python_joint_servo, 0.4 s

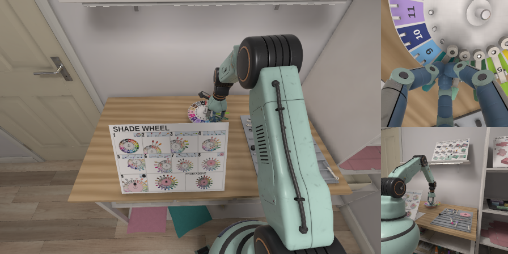R joints 13 48 84 7 44 63, 561 -119 63, 0 7 -100, 15 -99 -6, 0, tips 0 -7 146, 5 4 146, -5 4 146. Torso joints 314. Base. Camera 40 185 741, 59 -20 -78, -33 -95 0
arm.servo_j([0.232, 0.842, 1.461, 0.120, 0.775, 1.107])
arm.gripper.move(0.000)
arm.move_thumb(0.000, -0.007, 0.146)
arm.move_index(0.005, 0.004, 0.146)
arm.move_middle(-0.005, 0.004, 0.146)
torso.move(0.314)
base.move(0.000, 0.000, 0.000)

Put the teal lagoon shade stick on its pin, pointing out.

arm.servo_j([0.233, 0.842, 1.463, 0.121, 0.771, 1.105])
arm.gripper.move(0.012)
arm.move_thumb(0.000, -0.015, 0.147)
arm.move_index(0.011, 0.007, 0.147)
arm.move_middle(-0.012, 0.007, 0.147)
